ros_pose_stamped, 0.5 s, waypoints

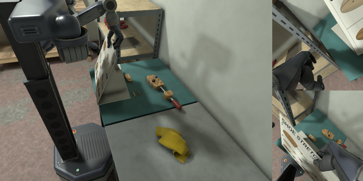R 281 46 1107, -49 -1 -87, 87 10 -49, 0, tips 17 41 124, 20 54 125, 6 51 125, -12 47 121, -28 49 110. L 220 388 866, 0 1 -100, -100 0 0, 27, tips 16 -17 107, 16 -76 107, 6 -43 74, -10 -40 66, -21 -39 59. Base. Camera 89 -847 1556, 29 70 -65, 94 -35 4
right_pose: {position: {x: 0.2811, y: 0.0457, z: 1.1069}, orientation: {x: -0.648, y: -0.718, z: 0.174, w: 0.186}}
right_gripper: {position: 0.0000}
right_thumb: {thumb_x: 0.0170, thumb_y: 0.0411, thumb_z: 0.1236}
right_index: {index_x: 0.0205, index_y: 0.0538, index_z: 0.1253}
right_middle: {middle_x: 0.0063, middle_y: 0.0509, middle_z: 0.1247}
right_ring: {ring_x: -0.0117, ring_y: 0.0468, ring_z: 0.1208}
right_little: {little_x: -0.0280, little_y: 0.0495, little_z: 0.1097}
left_pose: {position: {x: 0.2197, y: 0.3883, z: 0.8662}, orientation: {x: -0.707, y: 0.707, z: 0.004, w: 0.002}}
left_gripper: {position: 0.0273}
left_thumb: {thumb_x: 0.0159, thumb_y: -0.0175, thumb_z: 0.1069}
left_index: {index_x: 0.0161, index_y: -0.0765, index_z: 0.1075}
left_middle: {middle_x: 0.0063, middle_y: -0.0431, middle_z: 0.0742}
left_ring: {ring_x: -0.0099, ring_y: -0.0400, ring_z: 0.0660}
left_little: {little_x: -0.0211, little_y: -0.0388, little_z: 0.0595}
base: {forward: 0.0000, left: 0.0000, turn_left: 0.000}

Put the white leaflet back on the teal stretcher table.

right_pose: {position: {x: 0.2953, y: 0.0849, z: 1.0508}, orientation: {x: -0.648, y: -0.718, z: 0.172, w: 0.188}}
right_thumb: {thumb_x: 0.0198, thumb_y: 0.0801, thumb_z: 0.0996}
right_index: {index_x: 0.0193, index_y: 0.0289, index_z: 0.1121}
right_middle: {middle_x: 0.0048, middle_y: 0.0394, middle_z: 0.1175}
right_ring: {ring_x: -0.0110, ring_y: 0.0441, ring_z: 0.1195}
right_little: {little_x: -0.0278, little_y: 0.0501, little_z: 0.1096}
left_pose: {position: {x: 0.2199, y: 0.3884, z: 0.8659}, orientation: {x: -0.707, y: 0.707, z: 0.005, w: 0.002}}
left_thumb: {thumb_x: 0.0160, thumb_y: -0.0175, thumb_z: 0.1069}
left_index: {index_x: 0.0166, index_y: -0.0768, index_z: 0.1075}
left_middle: {middle_x: 0.0063, middle_y: -0.0431, middle_z: 0.0736}
left_ring: {ring_x: -0.0100, ring_y: -0.0401, ring_z: 0.0657}
left_little: {little_x: -0.0208, little_y: -0.0392, little_z: 0.0595}
base: {forward: -0.0001, left: 0.0000, turn_left: 0.000}
